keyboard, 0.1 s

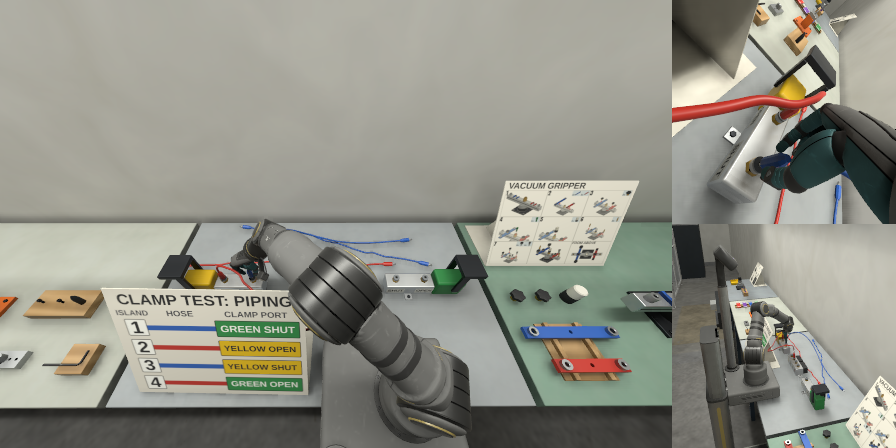R -261 602 336, 1 100 4, -99 0 10, 12, tips 13 22 104, 13 57 105, 5 37 65. Base. Camera 701, 0 75 66, 100 0 0

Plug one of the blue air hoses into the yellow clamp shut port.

-
